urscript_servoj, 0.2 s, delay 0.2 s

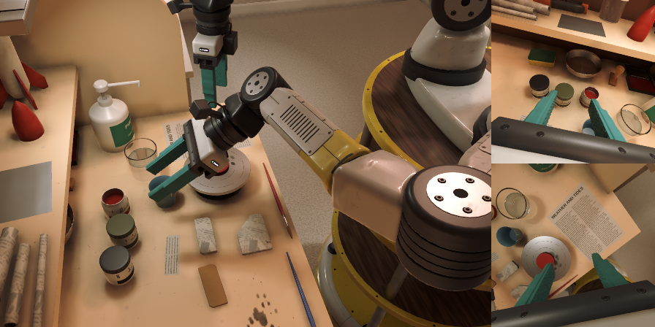R joints 29 37 39 104 -41 54 -122, 592 -172 184, 0 0 -100, -45 -89 0, 68. L joints 35 85 74 113 32 -76 89, 741 18 139, 80 0 -60, 0 -100 0, 58. Camera 703 551 706, -17 -68 -71, -97 23 1
servoj([0.5057, 0.6502, 0.6886, 1.8184, -0.7101, 0.9408, -2.1207]) # right
rq_move(98) # right
servoj([0.6043, 1.4825, 1.2893, 1.9791, 0.5668, -1.3290, 1.5618]) # left
rq_move(122) # left

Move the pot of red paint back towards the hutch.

servoj([0.5047, 0.6503, 0.6881, 1.8185, -0.7111, 0.9402, -2.1197]) # right
servoj([0.6098, 1.4761, 1.2929, 1.9855, 0.5762, -1.3329, 1.5607]) # left
